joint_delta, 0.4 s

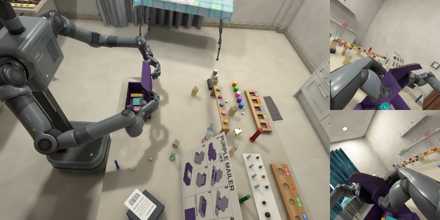R joints 28 40 -20 88 118 -49 7, 619 -79 174, -25 94 -24, 95 29 13, 27, tips 17 27 123, 26 69 125, 6 71 124, -14 67 121. L joints 26 37 -14 90 111 -53 10, 615 90 171, -25 -93 -26, -95 29 -12, 29, tips 17 -25 123, 26 -70 125, 6 -71 124, -14 -68 121. Torso joints 653. Base. Camera 685 -748 941, 3 60 -80, 100 3 6

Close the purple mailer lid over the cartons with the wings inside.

R495501498509491521510481t501506499i500495499m500495500r500497500 L486501496523478547523494t501496500i500502499m500503500r500503500 B500500500
